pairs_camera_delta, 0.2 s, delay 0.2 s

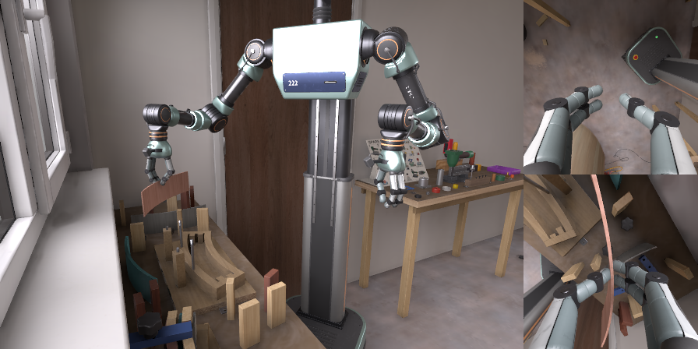R -356 25 1149, -2 97 23, -97 -7 21, 0, tips 0 -7 144, 12 8 145, -12 8 145. L 358 73 930, 0 97 25, -23 -24 94, 23, tips 0 21 145, 12 -19 146, -12 -19 146. Base. Camera 1320, -1 -97 -25

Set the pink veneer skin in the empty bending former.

R: position x=+70 y=+15 z=-109 rotation rx=-0.8 ry=-16.7 rz=-4.3 thumb thumb_x=+0 thumb_y=+16 thumb_z=-8 index index_x=+0 index_y=-13 index_z=-5 middle middle_x=+0 middle_y=-13 middle_z=-6 | L: position x=+1 y=+0 z=+0 rotation rx=+0.0 ry=+0.0 rz=+0.1 grip=+1 thumb thumb_x=+0 thumb_y=+1 thumb_z=+0 index index_x=+0 index_y=+0 index_z=+0 middle middle_x=+0 middle_y=+0 middle_z=+0 | base forward=+0 left=+0 turn_left=+0.0
